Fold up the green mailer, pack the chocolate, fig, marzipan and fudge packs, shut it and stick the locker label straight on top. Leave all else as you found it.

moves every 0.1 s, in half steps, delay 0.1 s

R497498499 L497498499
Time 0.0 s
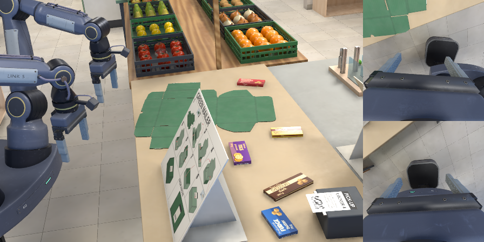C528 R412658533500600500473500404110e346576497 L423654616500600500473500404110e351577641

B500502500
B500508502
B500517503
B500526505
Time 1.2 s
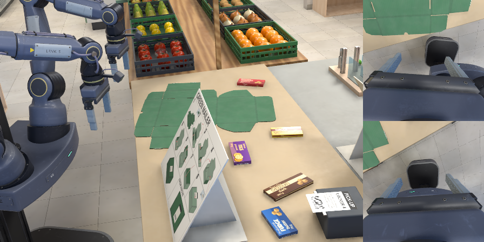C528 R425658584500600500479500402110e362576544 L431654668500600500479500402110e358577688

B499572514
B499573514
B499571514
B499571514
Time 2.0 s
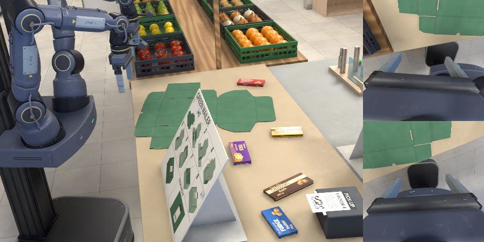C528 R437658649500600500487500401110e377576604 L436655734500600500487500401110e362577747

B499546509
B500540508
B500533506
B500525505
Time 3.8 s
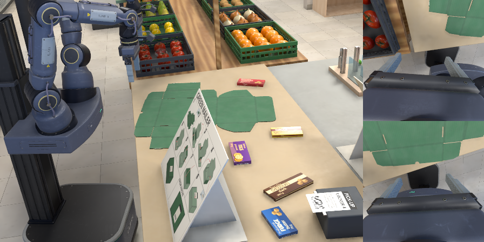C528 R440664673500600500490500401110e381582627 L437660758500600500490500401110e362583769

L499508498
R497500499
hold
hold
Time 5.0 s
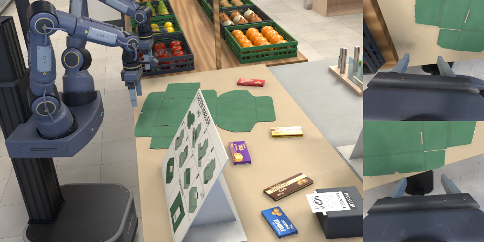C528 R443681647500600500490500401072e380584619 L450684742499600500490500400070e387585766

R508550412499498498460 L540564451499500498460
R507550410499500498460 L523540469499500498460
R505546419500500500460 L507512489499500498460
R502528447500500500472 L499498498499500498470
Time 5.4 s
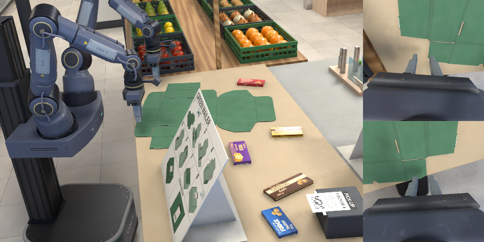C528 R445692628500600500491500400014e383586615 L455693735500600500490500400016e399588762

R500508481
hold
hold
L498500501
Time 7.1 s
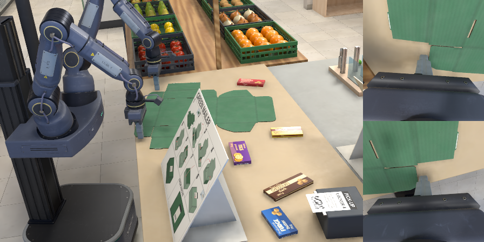C528 R444707626500600500491500400000e393590615 L454707734500600500490500400000e407591760

L498506482
L496504479
L498500482
L497494488496500500500
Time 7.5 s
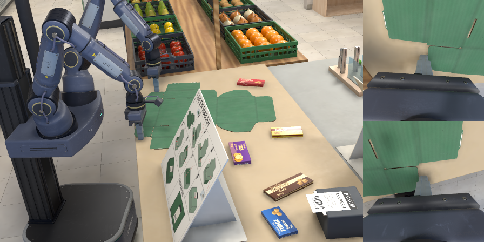C528 R444707627500600499491499400000e393590616 L454707732500600501491501400000e408591759

L498490489484500501500
L498484489471500502500
L497480488464500504500
L498474485462500503500
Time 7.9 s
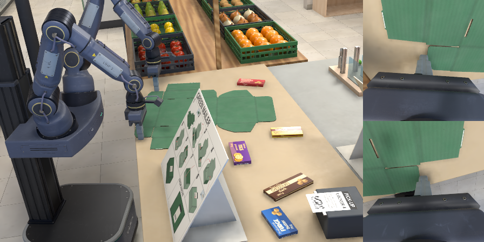C528 R444707627500600499491499400000e393590616 L454705732499599488491488401000e405592765

L496472479462500503500
L496470472466500503500
L494468461478502502500
L494468449491502501500
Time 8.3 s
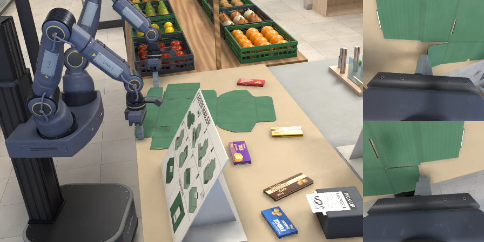C528 R444707627500600499491499400000e393590616 L454699730497594465492465407000e401592771

L491472430502502499500
L491478430513500499500
L491486423515500498500
L492502420515500498500
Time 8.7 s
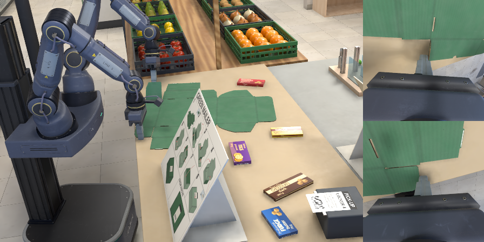C528 R444707627500600500491500400000e393590616 L453694716497595470491469405000e402590765

L493524429513500499500
L492540443513500499500
L495544463515500498500
L496536479515500498500
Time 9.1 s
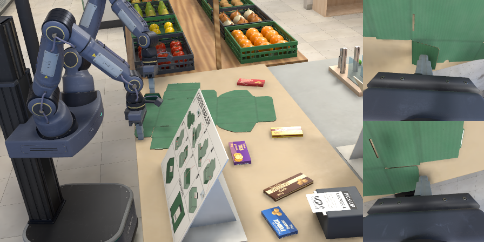C528 R444707627500600500491500400000e393590616 L451700702498598480491480402000e410592753

L499526491511500498500
L498516497
L498508501
L498506501498500501500
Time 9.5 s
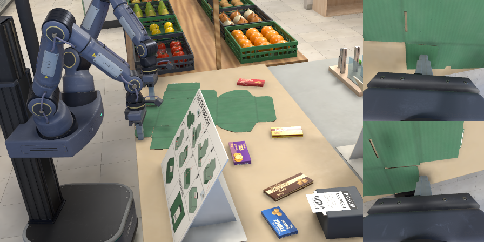C528 R444707627500600500491500400000e393590616 L451705700499599486491486401000e413592749

hold
hold
R502504511 L499508498
R503504512 L501512497
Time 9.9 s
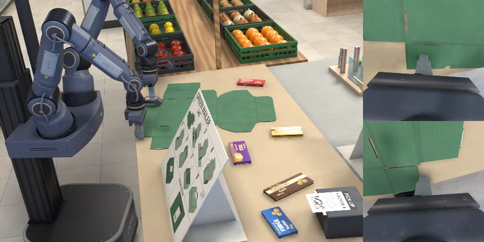C528 R444707627500600499490499400000e393590616 L451705700499599486491486401000e413592749

R504500514502498499500
R503494512504498500500
R503490512515498498500
R503484512528500496500
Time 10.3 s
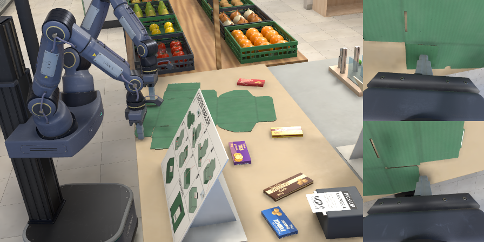C528 R444706627500600502491502400000e392590615 L451705700499599486491486401000e413593749

R502480515537500495500
R502476515540500496500
R502472522538498497500
R503470531534498497500
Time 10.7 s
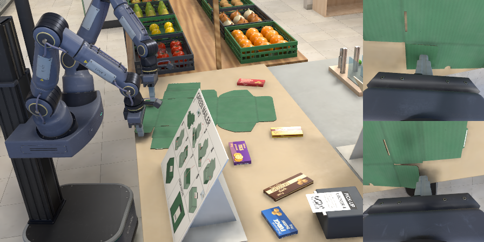C528 R445702628502596527491528404000e387592606 L451705700499599487491487401000e413593749

R503468543524500497500
R504468554511500498500
R506472572497498499500
R506476572487500501500
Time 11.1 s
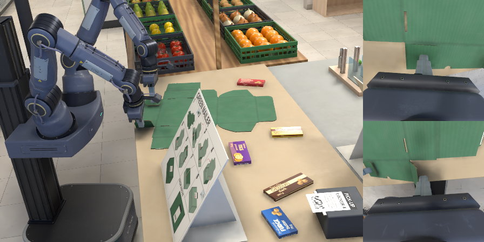C528 R446696638503594535492535407000e385590607 L451705700499599486491486401000e413593749

R507486578484500501500
R506502581484500501500
R506526572487500501500
R503542557487500501500
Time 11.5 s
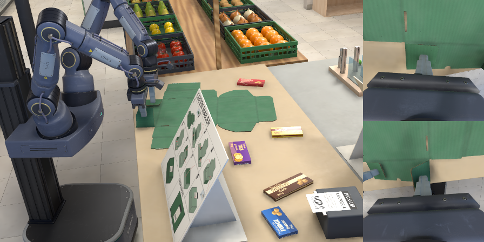C528 R447696654502597524492524403000e391589616 L451705700499599486491486401000e413593749

R503546538484500501500 L498508497500500500500
R501536521484500501500 L498506497
R501524509
R499510503496500500500 L498498497500500500500
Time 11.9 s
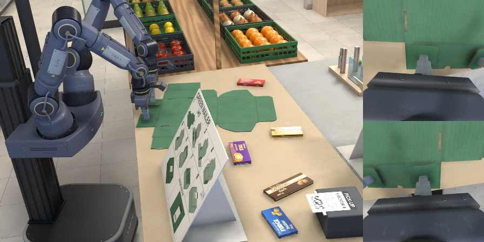C528 R448704660501599514491514401000e399591624 L451705700499599487491487401000e413592749

R497470492487500501500 L498466504513500499500
R496428483475500502500 L500428514524500497500
R496404474479500501500 L503404527519500497500
R503402463488500500500 L510402539511500498500
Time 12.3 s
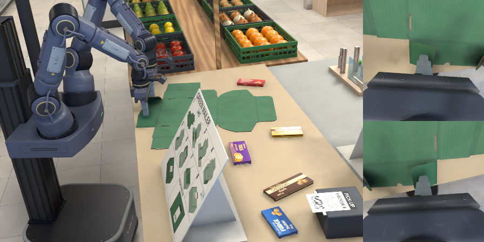C528 R448692657500600502491502400000e392587626 L452692703500600498491498400000e406588748

R527428445 L536428549
R551458432 L561458556
R569484426 L582484559
R577498427 L589498558
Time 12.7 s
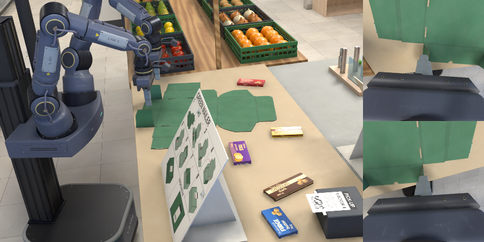C528 R457682644500600500491500400000e391587622 L463682714500600500491500400000e405588753

R584510435 L593508550
R588516444 L597516541500500500500
R589522453 L598520531
R594524457 L600524527
